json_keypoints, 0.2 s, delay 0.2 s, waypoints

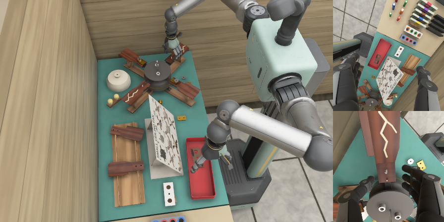R 426 -535 163, -2 1 -100, -71 71 2, 64, tips 0 -41 145, 23 39 147, 0 40 147, -23 39 146. L 407 381 499, 0 0 -100, 94 35 0, 126, tips 0 76 145, 23 -74 147, 0 -74 147, -23 -74 147. Base. Camera 632 833 1565, -7 -55 -83, -99 13 0
{"right": {"points": [428.9, -536.1, 283.2, 455.5, -564.9, 162.3, 396.5, -505.8, 164.1], "thumb": [0.0, -41.4, 145.0], "index": [23.0, 38.8, 146.6], "middle": [0.0, 39.8, 146.7], "ring": [-23.0, 38.9, 146.5]}, "left": {"points": [406.9, 380.4, 619.3, 475.3, 405.9, 499.3, 338.2, 355.2, 499.4], "thumb": [0.0, 75.7, 144.9], "index": [23.0, -74.0, 146.6], "middle": [0.0, -74.0, 146.6], "ring": [-23.0, -74.0, 146.6]}, "base": [0.0, 0.0, 0.000]}

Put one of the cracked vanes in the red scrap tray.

{"right": {"points": [431.6, -540.4, 259.9, 457.9, -569.0, 139.1, 399.4, -510.4, 140.9], "thumb": [0.0, -41.7, 145.0], "index": [23.0, 39.0, 146.6], "middle": [0.0, 39.5, 147.4]}, "left": {"points": [406.9, 380.2, 619.4, 475.2, 405.7, 499.3, 338.2, 355.0, 499.5]}, "base": [0.2, 0.0, 0.001]}
